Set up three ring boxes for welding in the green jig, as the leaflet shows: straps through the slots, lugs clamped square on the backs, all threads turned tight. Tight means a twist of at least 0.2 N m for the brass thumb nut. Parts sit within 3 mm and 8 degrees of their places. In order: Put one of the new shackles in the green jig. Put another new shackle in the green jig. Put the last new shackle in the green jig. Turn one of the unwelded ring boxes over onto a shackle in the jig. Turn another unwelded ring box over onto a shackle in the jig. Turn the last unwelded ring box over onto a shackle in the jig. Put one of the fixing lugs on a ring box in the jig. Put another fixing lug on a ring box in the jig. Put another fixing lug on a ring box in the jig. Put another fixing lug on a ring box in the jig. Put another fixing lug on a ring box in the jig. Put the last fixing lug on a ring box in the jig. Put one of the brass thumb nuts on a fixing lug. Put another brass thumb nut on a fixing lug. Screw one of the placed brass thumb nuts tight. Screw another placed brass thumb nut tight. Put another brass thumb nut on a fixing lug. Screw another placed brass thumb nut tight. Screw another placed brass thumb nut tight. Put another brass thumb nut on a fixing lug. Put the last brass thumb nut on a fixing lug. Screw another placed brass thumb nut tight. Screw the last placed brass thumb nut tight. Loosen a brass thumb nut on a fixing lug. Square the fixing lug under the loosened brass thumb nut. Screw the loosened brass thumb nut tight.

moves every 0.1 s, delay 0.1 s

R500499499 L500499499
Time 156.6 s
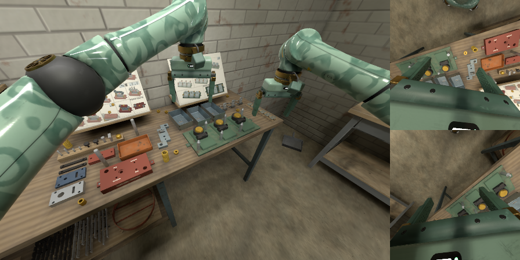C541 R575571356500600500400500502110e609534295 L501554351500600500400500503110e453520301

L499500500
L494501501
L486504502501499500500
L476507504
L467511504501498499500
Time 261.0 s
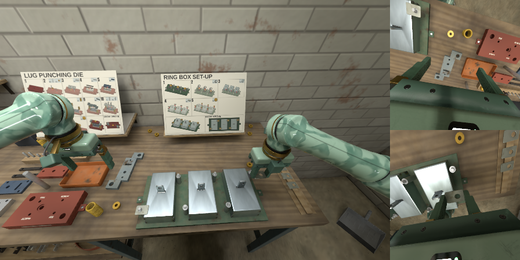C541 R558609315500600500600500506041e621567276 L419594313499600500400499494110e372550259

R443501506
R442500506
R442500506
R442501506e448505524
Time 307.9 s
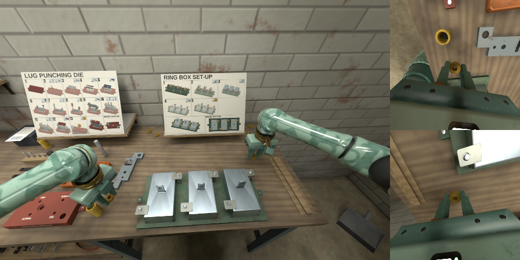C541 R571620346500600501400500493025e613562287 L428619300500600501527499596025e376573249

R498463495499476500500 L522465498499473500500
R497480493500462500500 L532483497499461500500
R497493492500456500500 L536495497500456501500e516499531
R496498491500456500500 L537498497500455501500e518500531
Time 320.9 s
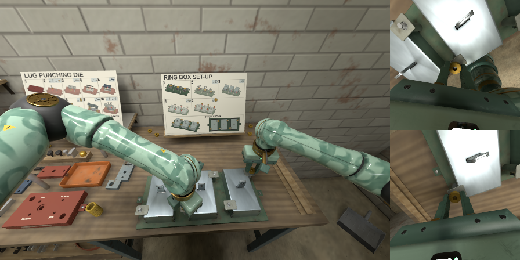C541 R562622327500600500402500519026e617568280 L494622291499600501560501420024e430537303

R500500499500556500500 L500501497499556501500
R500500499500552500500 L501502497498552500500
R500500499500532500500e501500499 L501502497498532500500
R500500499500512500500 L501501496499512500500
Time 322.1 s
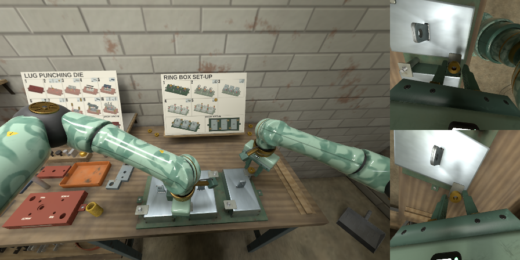C541 R562621327500600500429500571036e618566281 L494622291499600500505500400036e428540303

R500499500501444500500 L500499500501445500500
R500500499501444500500e498509497 L500499500501444500500
R500500500500444500500 L501499500501444500500
R500500500500445500500 L500500500501445500500
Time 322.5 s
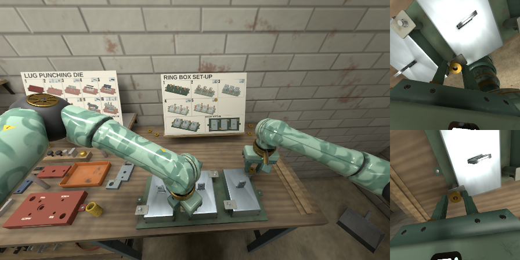C541 R562621327500600500400500495036e617569280 L494622291499600500578500437036e430536303

R500499500500444500500 L500500500502444499500
R500500499501444500500 L500499499502445499500
R500500499501445500500e497509497 L500499499501445500500
R500500499501445499500 L500499500500444500500
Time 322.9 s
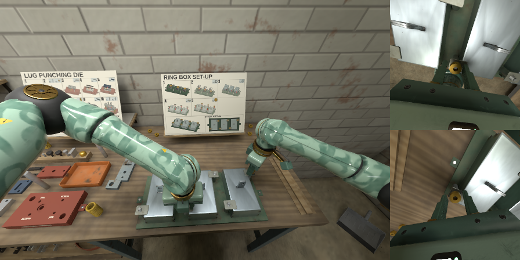C541 R562621327499600500437499422036e616571279 L494622291500600501599500515036e433531303

R500499500501444499500 L500499500501444499500
R500499500500445500500 L500499500501445499500e510486498
R499500500500445500500e496509498 L500500500501445500500
R500500500501445500500 L500500500501445500500
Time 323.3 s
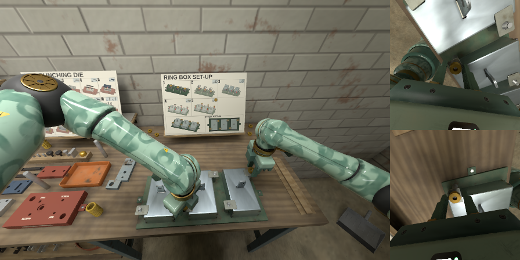C541 R562622327500600500515500401036e615574278 L494623291500600500555500584036e436526303

R500500499501445500500 L500500499500445499500
R500499500501444500500e496508497 L500498501501444499500
R500500499501445500500 L500499500501445499500
R500500499501445500500 L500499499501445499500
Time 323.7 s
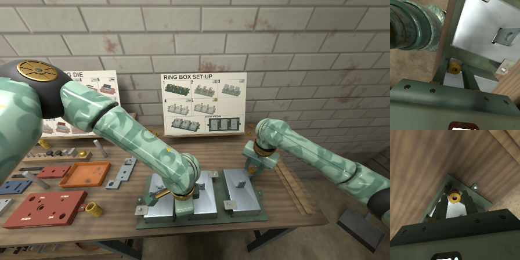C541 R562621327500600500584500445036e613578277 L494622291499600500475500597036e440521302

R500499500501445499500e494510498 L500499500501445499500
R500499500500444499500 L500500500500444499500
R499500500500444500500 L500500500500444499500
R500500500501444500500e493510496 L500499500501444499500
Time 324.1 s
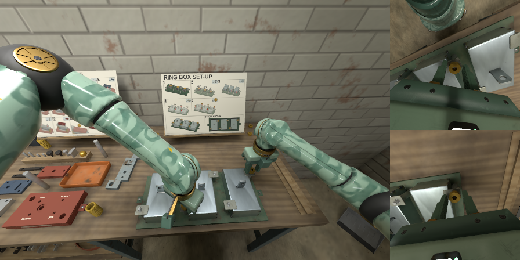C541 R562621327500600500597500525036e611582276 L494622291499600500411499546036e444516301

R500500499501445500500 L500499500501445499500
R500500499500448500464e493510497 L500499499501449499464
R500500500500466500500 L500499500500467500500
R500500500500491500500 L500499500500491500500
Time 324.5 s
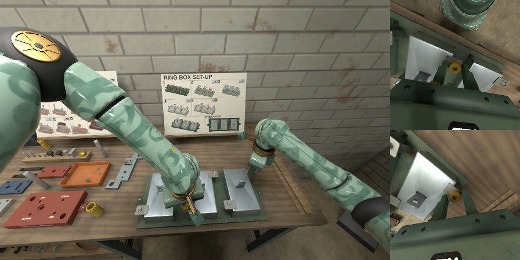C541 R562622327500600500548500588026e608586275 L494623291499600500405500467025e449511299

R500500500500521500500 L500500500500520500500
R500500500500544500500e505493502 L500500500499544501500
R500500500500554500500 L500500500499554501500
R500500500500556500500 L499500499499555501500
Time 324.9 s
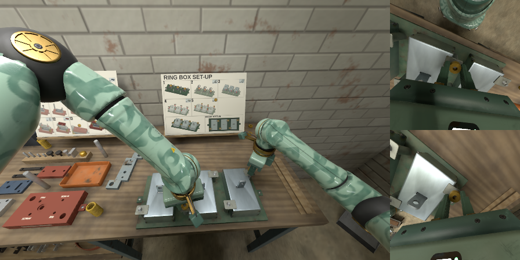C541 R562621327500600500566500575026e609585275 L494622292499600500401499489025e447513299

R500500500499556500500 L499500499499556501500
R500500500499555500500e504492503 L499500499499556502500
R500500500499555500500 L499500499499555502500
R501500500500556500500 L499501499499556501500
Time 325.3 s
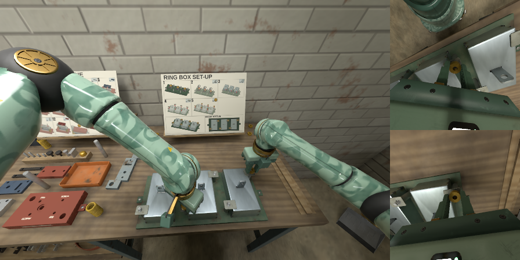C541 R562622327500600500600500502026e612580277 L495622291500600500425500566025e442518301

R501500500500556500500 L498501499499555501500
R501500500500556500500e504494501 L498501499499556501500
R501500500500555500500 L499501499500555501500
R501500500499556500500 L499501499500556501500
